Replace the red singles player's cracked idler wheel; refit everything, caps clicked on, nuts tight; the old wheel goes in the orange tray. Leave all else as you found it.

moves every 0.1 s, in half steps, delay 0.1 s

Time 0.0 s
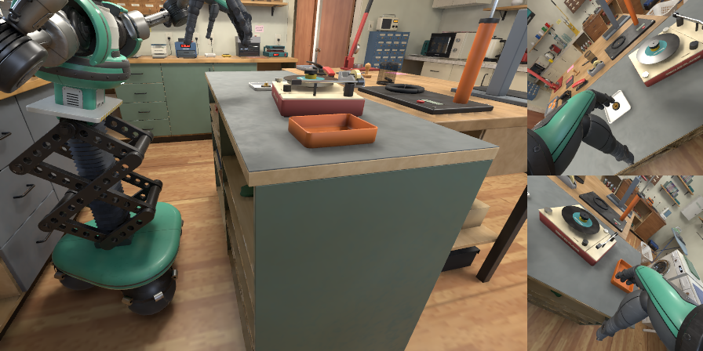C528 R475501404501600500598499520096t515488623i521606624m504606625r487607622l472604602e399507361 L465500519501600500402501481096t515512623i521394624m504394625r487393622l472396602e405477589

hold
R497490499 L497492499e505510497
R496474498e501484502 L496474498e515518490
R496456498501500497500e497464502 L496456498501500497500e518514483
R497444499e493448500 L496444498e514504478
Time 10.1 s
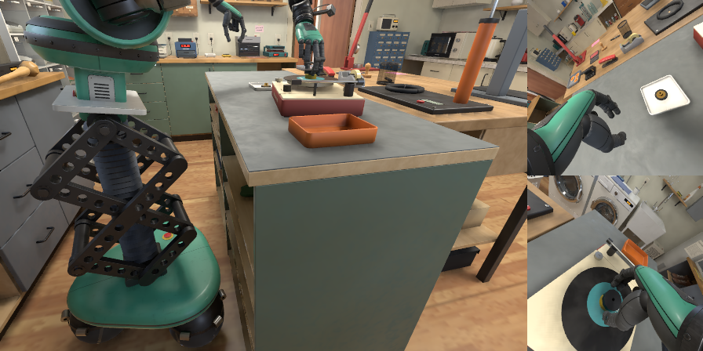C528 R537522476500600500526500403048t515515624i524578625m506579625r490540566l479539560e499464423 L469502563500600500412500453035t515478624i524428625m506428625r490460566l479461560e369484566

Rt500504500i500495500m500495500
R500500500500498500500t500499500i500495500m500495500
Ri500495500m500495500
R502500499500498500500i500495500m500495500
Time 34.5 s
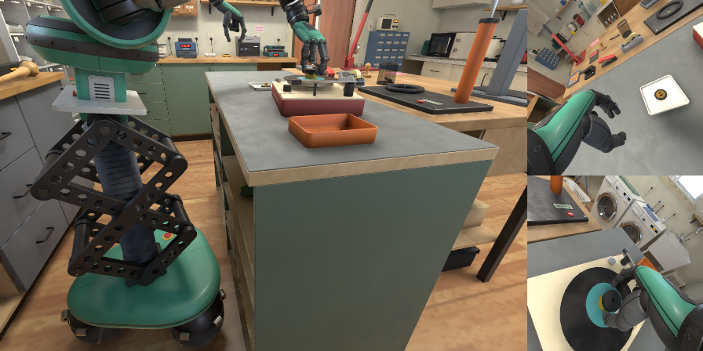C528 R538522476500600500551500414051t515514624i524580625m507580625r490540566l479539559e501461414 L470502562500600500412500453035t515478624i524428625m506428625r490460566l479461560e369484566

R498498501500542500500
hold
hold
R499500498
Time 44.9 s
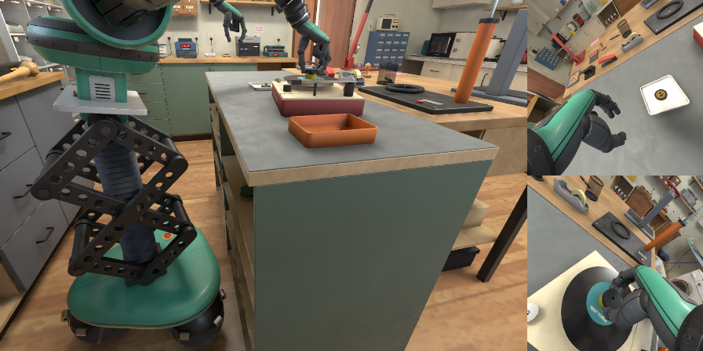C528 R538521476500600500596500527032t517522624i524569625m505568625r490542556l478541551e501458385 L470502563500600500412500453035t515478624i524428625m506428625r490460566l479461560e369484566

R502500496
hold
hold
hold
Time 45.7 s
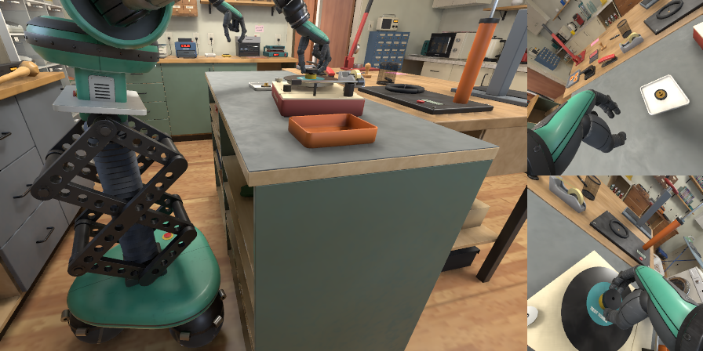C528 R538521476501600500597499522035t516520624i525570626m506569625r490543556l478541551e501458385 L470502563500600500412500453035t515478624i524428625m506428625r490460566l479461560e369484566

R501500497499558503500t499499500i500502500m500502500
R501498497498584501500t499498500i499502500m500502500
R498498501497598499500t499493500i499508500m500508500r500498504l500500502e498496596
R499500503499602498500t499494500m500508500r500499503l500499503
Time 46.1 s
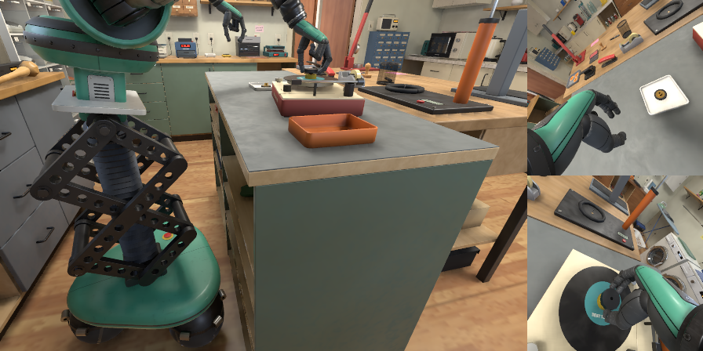C528 R538521475500600500597501477040t516518624i524573626m506572625r490543556l478541551e501456395 L469502562500600500412500453035t515478624i524428625m506428625r490460566l479461560e369484566

R499498503499602498500t500497500r500498507l501498506
R500498500500600500500i500501500r500500504e490520589
R499498498498600501500t500501500r500500504l500500503
R498498501497592499500r500500502l500500502
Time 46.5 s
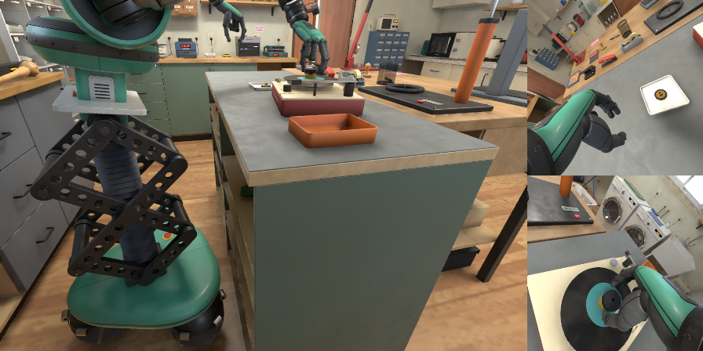C528 R538521476500600501557501418051t515513624i524580626m506579625r490541562l479539557e500458413 L470502562500600500412500453035t515478624i524428625m506428625r490460566l479461560e369484566

R498500501497558499500m501500500r500500502
R500500500500522500500
Rr500499501l501500501
Rr500499501
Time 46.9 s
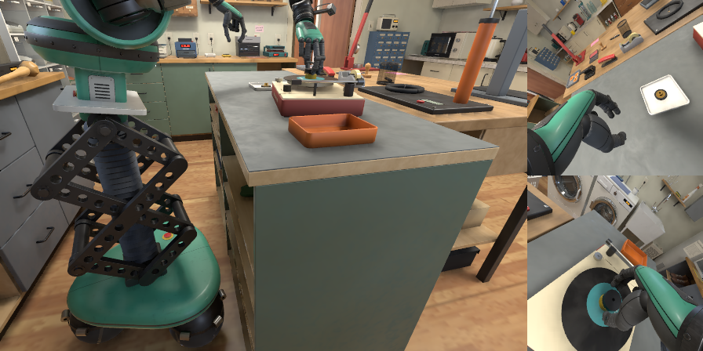C528 R538521476500600500525500403051t515514624i524580626m507579625r490541565l478539559e498463423 L470502562500600500412500453035t515478624i524428625m506428625r490460566l479461560e369484566

Rt500503500i500497500m500497500r500499501
Rt500505500i500495500m500495500
R500500500500498500500t500505500i500495500m500495500r500500501
Rt500504500i500494500m500495500
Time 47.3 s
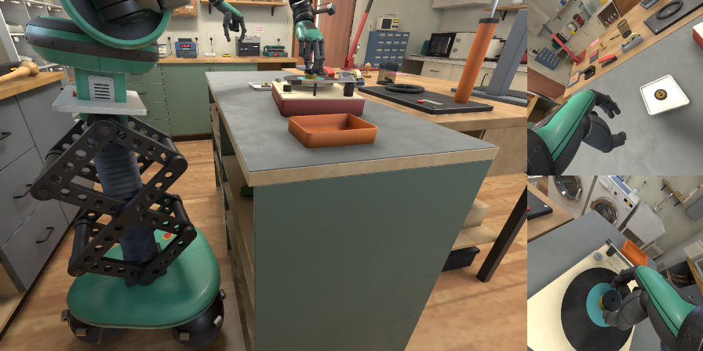C528 R537522476500600500526500403043t515517624i524575626m507575625r490540566l479539559e498463423 L469502562500600500412500453035t515478624i524428625m506428625r490460566l479461560e369484566

R499498498500498500500t500499500i500494500m500495500
Ri500494500m500495500
R500500500500498500500i500494500m500495500
R500500500i500494500m500495500
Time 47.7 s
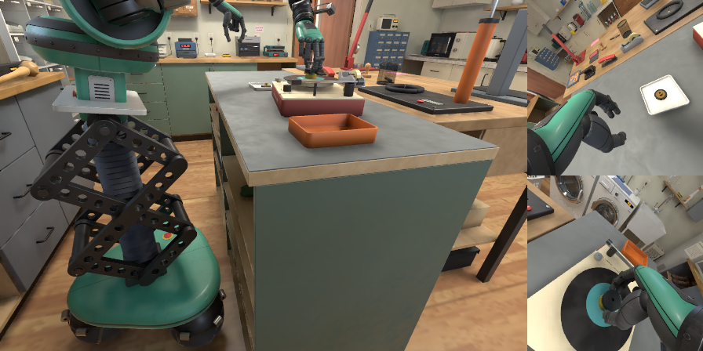C528 R537521476500600500527500404038t515516624i524569626m507570625r490540566l479539559e499463423 L469502562500600500412500453035t515478624i524428625m506428625r490460566l479461560e369484566

R500500500500492500500i500499500m500498500
R500500500500458500500t500512499i499494498m500496498r500500499l500500499
R500500500500420500500t501523495i498489496m499491496r500500497l500500497e508466441
R499498498500398500500t502530492i498485495m499487495
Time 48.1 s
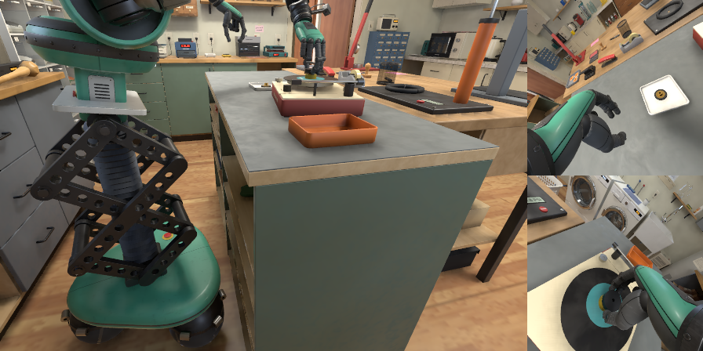C528 R538522476500600500545500411034t516518624i524567626m507567625r490540566l479539559e499462420 L470502562500600500412500453035t515478624i524428625m506428625r490460566l479461560e369484566

R499498498501392502500r500500497
R498500497501392502500t501529492i498484495m500486495r500500497l501501498e507480401
R498500497503392501500l501501498
R498500497501392502500t500528492r500500497l501501498
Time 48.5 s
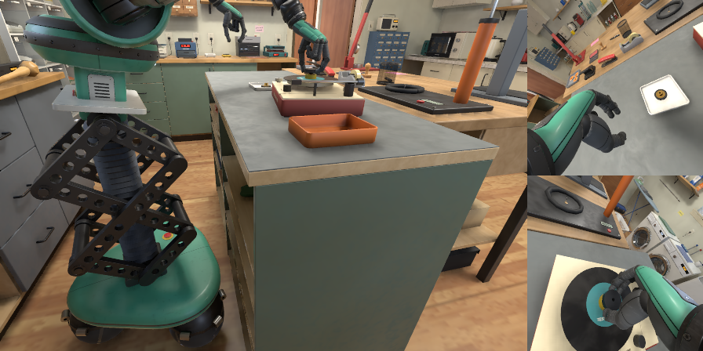C528 R538521476500600500597500477032t517519624i525566625m507567625r490540561l479540555e501456398 L470502563500600500412499453035t515478624i524428625m506428625r490460566l479461560e369484566

R498500497500398500500e499512406
R499498496502434499500r500501497l500500498
R498494494
R499492496501496502500i497483495m499485494r500501498l500500498
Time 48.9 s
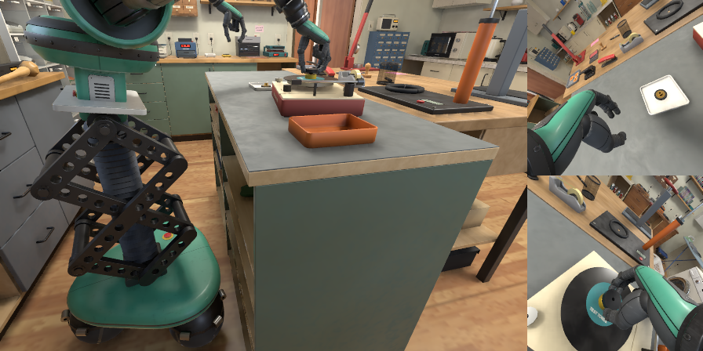C528 R538521476500600500597499526032t517520624i525567626m507568625r490541558l479541553e501458385 L470502563500600500412500453035t515478624i524428625m506428625r490460566l479461560e369484566

R499492496
Rr500501498l500501499
hold
hold
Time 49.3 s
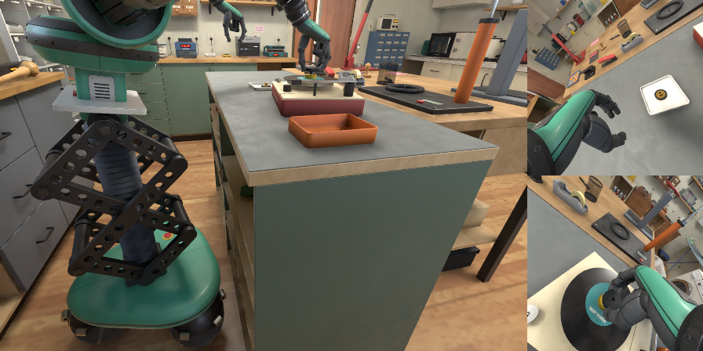C528 R538520476500600501596500526032t516520624i525567626m507568625r490542556l478541551e501458384 L470502563500600500412500453035t515478624i524428625m506428625r490460566l479461560e369484566

R499488496
R498478497
R490472500500500500500
R481476508500498500500
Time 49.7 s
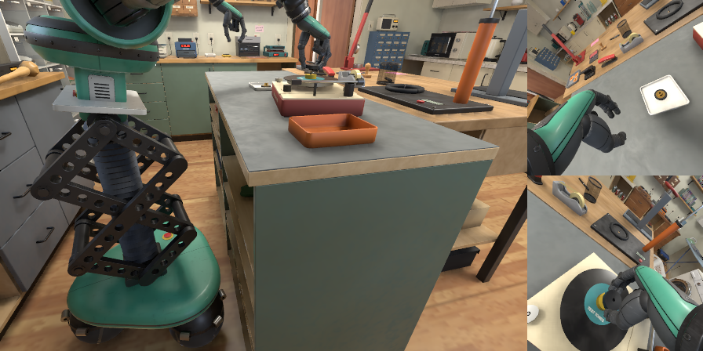C528 R537517476500600501597500526032t514520624i525566626m507567625r490542556l478541551e501457384 L470502562500600500412500453035t515478624i524428625m506428625r490460566l479461560e369484566

R460494523498494501500
R438512537498492501500e499488527
R421522544500490500500e500490536
R412524548500488500500e500492543
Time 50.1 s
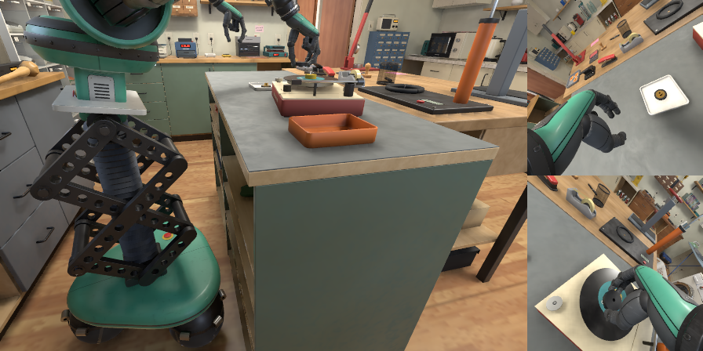C528 R528518481500600500595500530032t514520624i525566626m507567625r490542556l478541551e500455387 L470502562500600500412500453035t515478624i524428625m506428625r490460566l479461560e369484566

R408522550500486500500e499492549
R408526550500486500500
R410526549500486500500t504528492r499501499
R412532548500488500500
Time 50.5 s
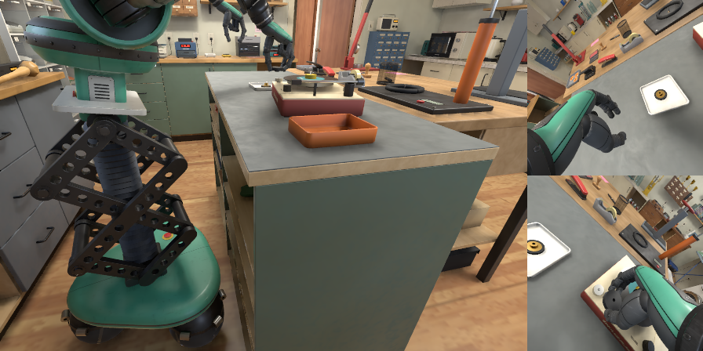C528 R509523492500600500592500540032t514520624i525566626m507567625r490542556l478541551e500454397 L469502562500600500412500453035t515478624i524428625m506428625r490460566l479461560e369484566

R420546542500488500500e495508567
R432564535501490502500e497518560
R457572522501494502500e499526549
R479572512
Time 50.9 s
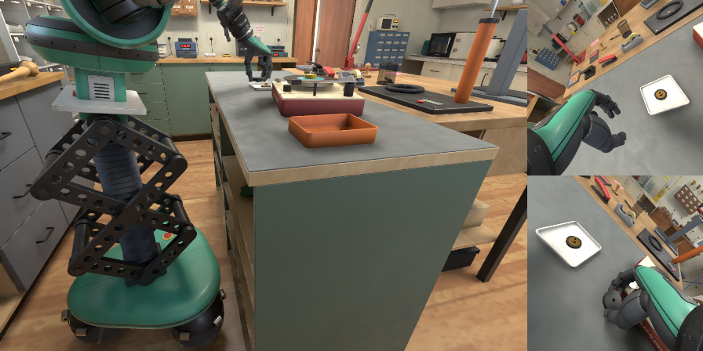C528 R493534500500600500588500547032t515519624i525566626m507567625r489543556l478542551e500456410 L469502562500600500412500453035t515478624i524428625m506428625r490460566l479461560e369484566

R492558503500498500500
R498536501
R499522498
R499514498t505528492
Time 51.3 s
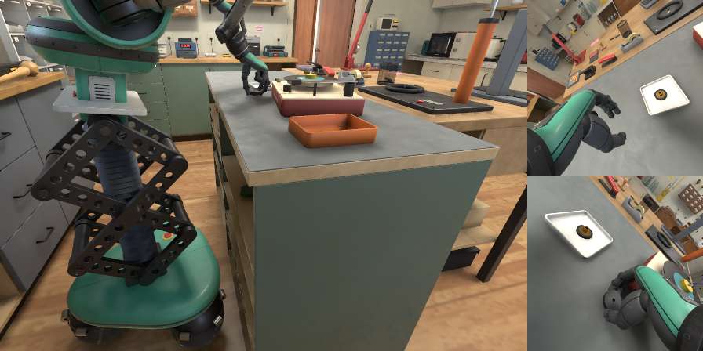C528 R492544501500600500588500548032t515519624i525566626m507567625r489543556l478542551e500461416 L470502562500600500412500453035t515478624i524428625m506428625r490460566l479461560e369484566

R499508498
hold
hold
hold
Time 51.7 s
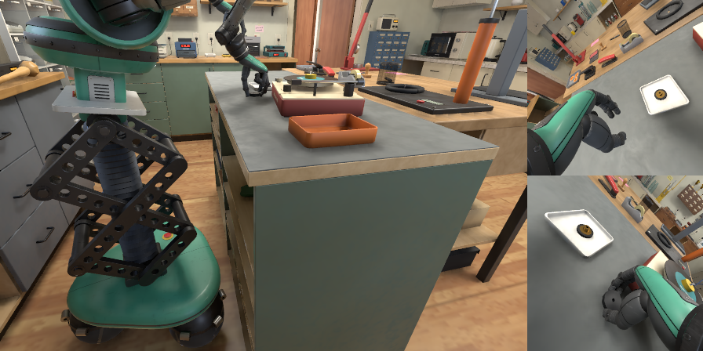C528 R491545501500600501588499548032t516519624i525565625m507566625r489543556l478542551e501462416 L469502562500600500412500453035t515478624i524428625m506428625r490460566l479461560e369484566

hold
R500502500t501515497i498492498m500493498 L505502494500506500500
R500500500t500501500i500499500m500499500 L511504488500514500500
Rt500499500i500501500m500501500 L517508479500524500500
Rt500499500i500502500m500502500 L520510472500530500500
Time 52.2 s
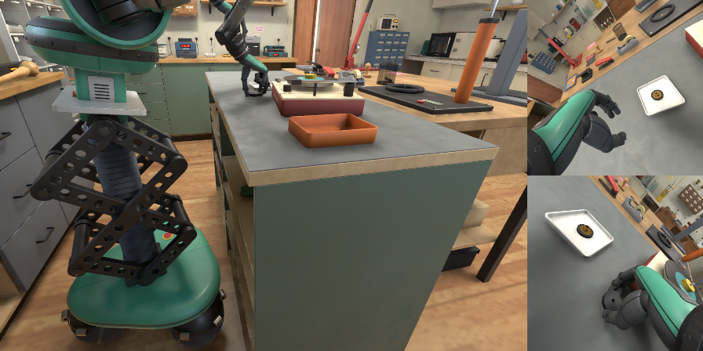C528 R491545501500600500588500548035t516516624i525566626m507567625r489543556l478542551e501462416 L471503561500600500409500459035t515478624i524428625m506428625r490460566l479461560e370484566

Ri500503500m500503500 L523512467500534500500
R502500499t500499500i500504500m500503500 L527512465500538500500
R502496499t500494500i500514500m500511500r500499504l500499502 L527512465499538498500
R502492499i499516500m500514500l501498505 L527512465499538498500
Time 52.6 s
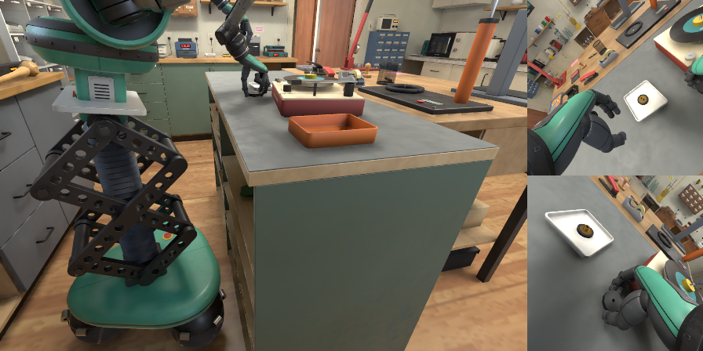C528 R491545501500600500588500548039t516515624i525569625m507570625r489543556l478541551e501462416 L476505554499600500401499484035t515478624i524428625m506428625r490460566l479461560e374486567

R500484500t499498500i499512500m500510500r500498507l500499504 L527512465500538500500
R499476498t499502500i499502500m500502500 L526514463500538500500
R499470498i500498500r500500503l500500502 L527514462499538498500
R502462499i500497500r500500502e494478492 L527514462499538498500
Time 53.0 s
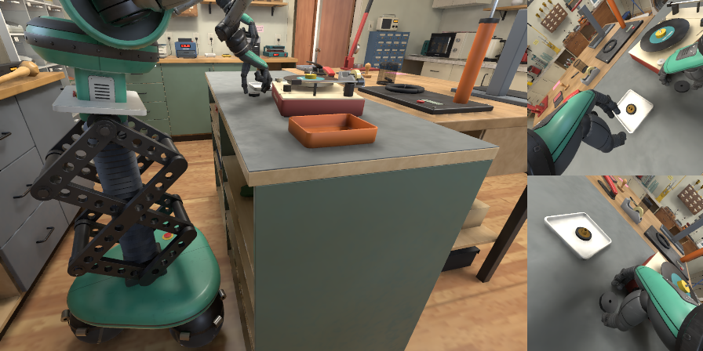C528 R492541501500600500588500548054t515512624i524582626m507581625r490540563l478540556e501461415 L481508546500600500401500511035t515478624i524428625m506428625r490460566l479461560e380488567

R505446497500502500500t500501500r500500502l501500502e493470486 L527512462500538500500
R513428491500506500500e495468472 L526512460500538500500
R527420476500512500500r500500502l501500502e497468456 L526514460500538500500
R544418465500516500500e496466445 L528512459500538500500
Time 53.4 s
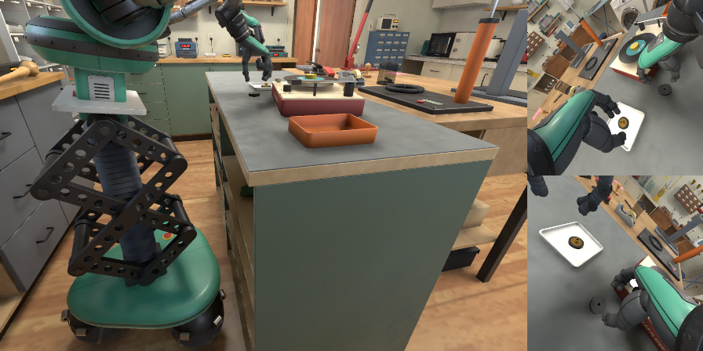C528 R495527498500600500590500544051t515513624i524580626m507580625r490540565l479540558e499454409 L488511537500600500409500542035t515478624i524428625m506428625r490460566l479461560e390492566

R560432449500522500500e497476439 L528512459500538500500
R573448440500528500500l500499501e499486438 L528512459499538498500
R583470434498532501500e501496444 L528514459500538500500
R587484436498534501500e501500451 L528512456500538500500
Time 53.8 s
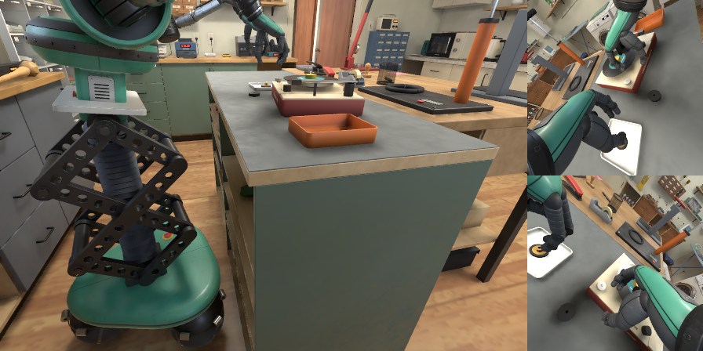C528 R507516488500600501596500529051t515514624i524580626m507580625r490540566l479539560e499451399 L493514530500600500422500562035t515478624i524428625m506428625r490460566l479461560e398494564

R586494439500536500500 L528512456500538500500
R586500441499536498500 L528514456500536500500
R585500444499534498500 L530512455499536498500
R584500445500534500500 L529512454499538498500
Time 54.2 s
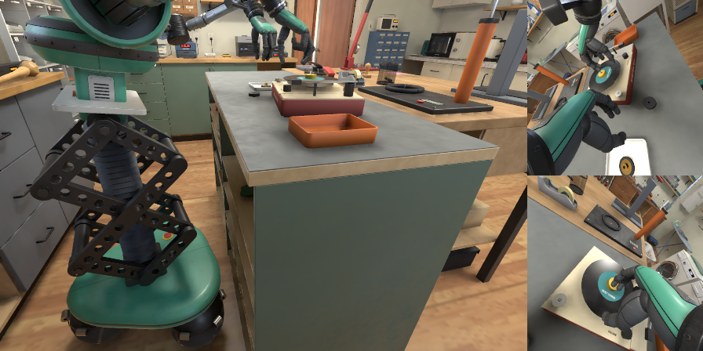C528 R525515476500600500600500504051t515514624i524580626m507580625r490540566l478539560e499452390 L499517521500600500441500581035t515478624i524428625m506428625r490460566l479461560e409495560

R582500446500534500500e501506487 L529512454500538500500
R583500448499536498500e501504494 L529512454500538500500
R584500450499536498500e503506501 L529512454500538500500
R583502451497534499500e504510502 L531512453500538500500
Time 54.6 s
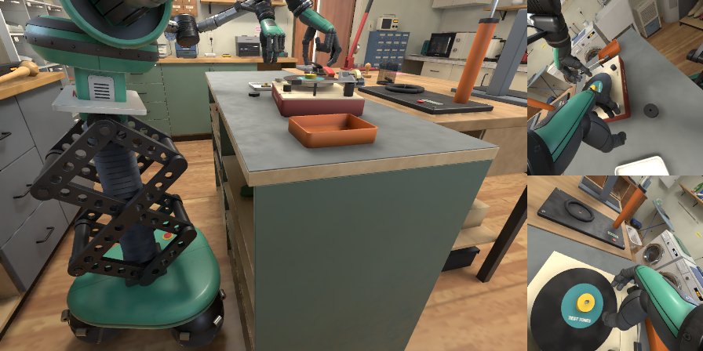C528 R543515465500600501598500479051t515514624i524580626m507580625r490540566l478539560e500454386 L505519511500600500466500594035t515478624i524428625m506428625r490460566l479461560e422496553

R579504453499534498500e505510507 L531512453502536499500
R573510455499532498500e506512513 L531512453500536500500
R557524466499524498500 L525510459500532500500
R536538478499514498500 L520508465500526500500
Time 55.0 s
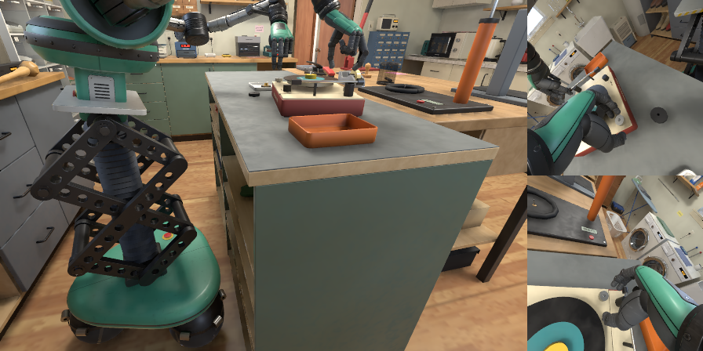C528 R559517455500600500590500456051t515514624i524580626m507580625r490540566l478539560e501456388 L512522501500600500492500600035t515478624i524428625m506428625r490460566l479461560e434495543

R518536490499508498500 L513506477500518500500
R505526497 L510502486499512498500
R498512501 L504500495
R497504499
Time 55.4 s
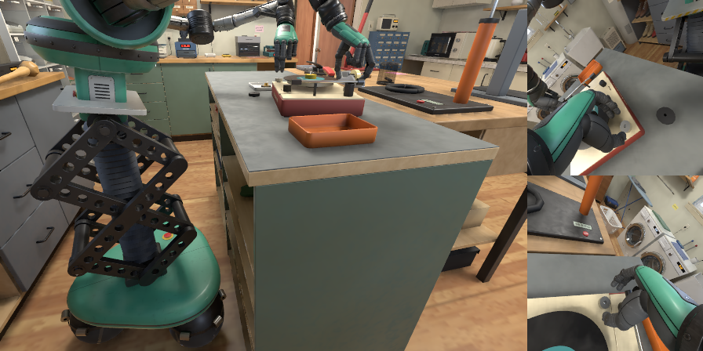C528 R562524454500600500588500452051t515514624i524580626m507580625r490540566l478539560e502460390 L514523496500600500505500600035t515478624i524428625m506428625r490460566l479461560e440494536

hold
hold
hold
R500512500t500505500i500495500m500495500 L502514499
R499526498 L502530499
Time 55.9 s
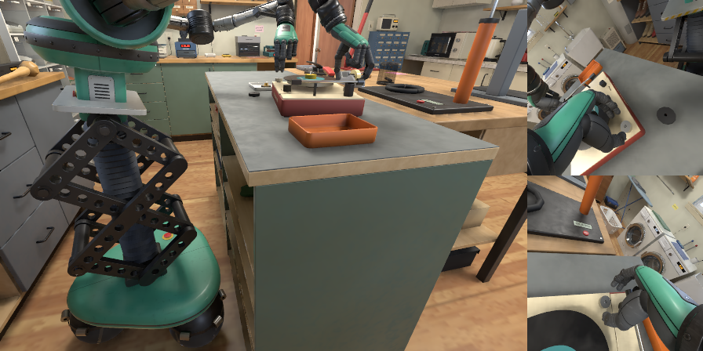C528 R562524453500600500588500452051t515514624i524580626m507580625r490540566l478539560e502460389 L514523496500600500505500600035t515478624i524428625m506428625r490460566l479461560e440494535

R499532498t500505500i500495500m500495500 L502538499
R499528498t500504500i500496500m500496500 L500534500
R499522498t500499500i500499500m500499500 L499526498e497504502
R499514498t501513497i499493498m499493498r500500498l501500499 L497518499e496500505
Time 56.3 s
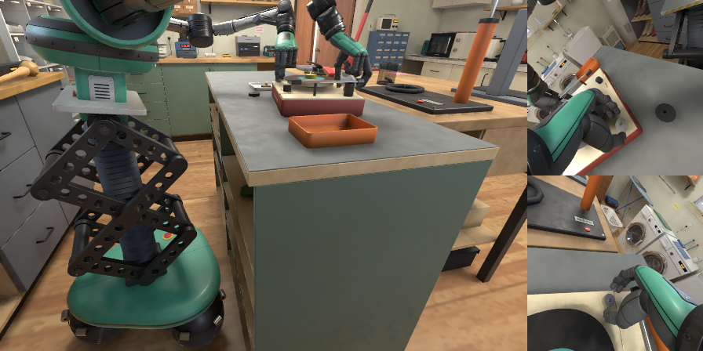C528 R562530453500600500588500452039t515520624i524573626m507573625r490540566l478539560e503463390 L515531496500600499504501600035t515478624i524428625m506428625r490460566l479461560e439497535

R500506500t500501500i500499500m500499500r501500500l501500500 Le499500503
Rt500510498i500495499m500495499r500500499l500500499
Rt499496501i501502501m500502501r500500501l500500501 L502500499
hold
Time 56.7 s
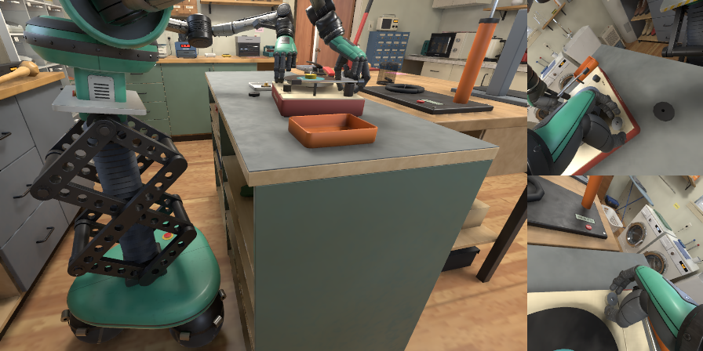C528 R562531454500600499588499452028t516526623i523569625m506569624r490540565l479539559e503463390 L514532496500600499504501600035t515478624i524428625m506428625r490460566l479461560e439497536

Ri500499501m500499501 Lt500498500i500502500m501502500
Ri500495500m500496500 Lt500495500i500504500m500505500
R501502497503498501500i500494500m500495500 Li500504500
Ri500494500m500495500l500500499 L500500500503498501500t500496500i500505500m500505500
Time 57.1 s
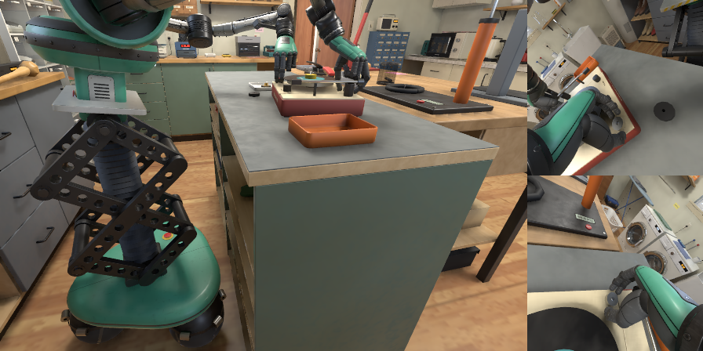C528 R562531453500600499588499452031t515522624i524569626m506569625r490540566l479539560e503463390 L514532496500600499504501600031t515476624i524430625m506430625r490460566l479461560e439497535

Ri500499499m500495500 Lt500497500i500505500m500505500
R501502497500498500500i499500499m500495500 L500502500500498500500t500502500i500505500m500505500
Rm500495500 Lt500502500i500505500m500505500
R499502498501498502500m500495500 L500502500500498500500i500505500m500505500
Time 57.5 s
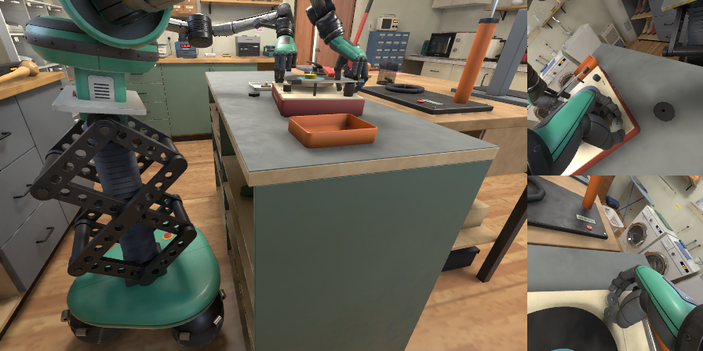C528 R562531453500600500588499453028t515522624i524568625m506563625r490540565l478539559e503463389 L514532496500600500503500600023t515474624i524435625m506436625r490460566l479461560e439497536

R501502497501492502500m500495500 L500502500500490500500i500506500m500505500
R501502497503456501500t500506500i500498500m500498499r500501500 L500502500502454499500t500494499i499503499m500502499
R500504500503414501500t501517496i499493498m500494496r500501498l501501498 L501504502503416501500t501483496i498507497m500506497r500500497l500500498
R499502498503390501500t502526492i499488496m499490494r500500497 L499504503503392501500t503473491i498511495m499510494l501500497
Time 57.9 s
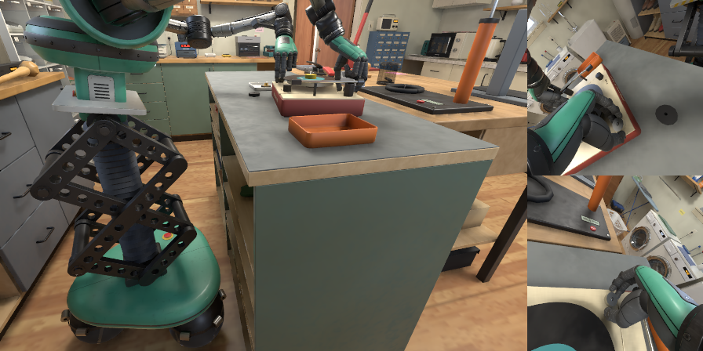C528 R562531453500600499594500465025t515523624i523567625m506559625r490540565l478539559e503463386 L514532496500600500490500600021t515476624i524439626m506440626r490460566l479461560e436498539

R498502501503386501500t502524492i499489497m499489495r500500497l501501497e479512415 L501504502500386500500t504472490i498513495m499513493r500500497e459512540
R499502503503394501500t500523492i499487496m499488495r500500497 L500502500499394498500m499513494r500500497l501499497e451502541
R498500504503404501500t501521493i498485496m500492497r500500497l500500498 L499502498498406497500t506473491r500500497e469510521
R498502504503412501500t501521493i498483495m500491497r500500497l500500498 L499502498501412497500r500500497l500500498
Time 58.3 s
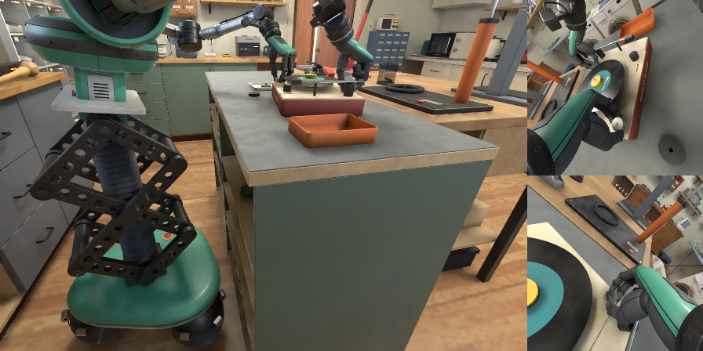C528 R563531452500600499588500547013t516532623i523566625m505553623r490540561l479540556e499468367 L515532496500600501419499559017t513472624i524440625m505441624r490460562l479460556e423502550

R498502504503414501500i498482495l500500498 L499502498500414500500i498513496r500500497l500500498
R495500503501416502500t501522492i498481495m500491496r500501497l500501498e509546503 L498502497500414500500
R495500503500412500500e513556515 L498502497502412499500r500499497l500499498
R494502502500404500500t502523491i498480493m501490495l500501498e520560537 L498502497503406501500
